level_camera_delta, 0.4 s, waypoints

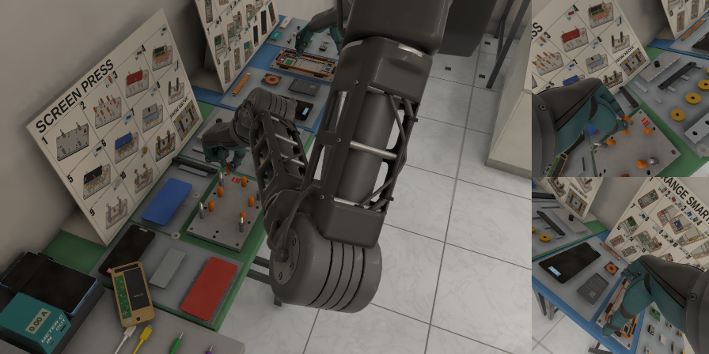R 160 710 1111, 0 100 0, -98 0 21, 96, tips 15 -12 123, 21 106 124, 4 106 125, -13 107 122. L -67 715 700, 0 100 0, 84 0 -54, 0, tips 15 -35 125, 16 -57 125, 7 -43 68, -10 -41 61. Base. Camera 801, 1 73 68, 100 -2 0

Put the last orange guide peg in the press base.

R500500500500500500500t500500500i500500500r500500500 L482496392500500500499t500495499i501505499m500500501r500500500 B500500500
